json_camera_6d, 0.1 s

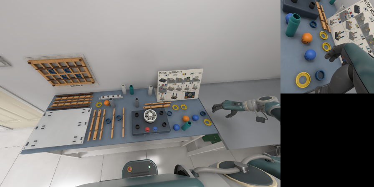R 577 143 671, 1 62 78, -83 -44 35, 70, tips 15 4 124, 24 89 126, 7 90 126, -10 40 66, -22 39 59. Base. Camera 794, 0 -62 -78
{"arm": {"position": [0.577, 0.143, 0.671], "rotation": [-0.560, 0.652, -0.511, -0.828, -0.436, 0.352], "gripper": 0.070, "thumb": [0.015, 0.004, 0.124], "index": [0.024, 0.089, 0.126], "middle": [0.007, 0.090, 0.126], "ring": [-0.010, 0.040, 0.066], "little": [-0.022, 0.039, 0.059]}, "base": [0.000, 0.000, 0.000]}

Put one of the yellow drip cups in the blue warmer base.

{"arm": {"position": [0.577, 0.155, 0.686], "rotation": [-0.560, 0.652, -0.512, -0.829, -0.435, 0.352], "gripper": 0.070, "thumb": [0.015, 0.004, 0.124], "index": [0.024, 0.089, 0.126], "middle": [0.007, 0.090, 0.126], "ring": [-0.010, 0.041, 0.066], "little": [-0.021, 0.039, 0.059]}, "base": [0.000, 0.000, 0.000]}
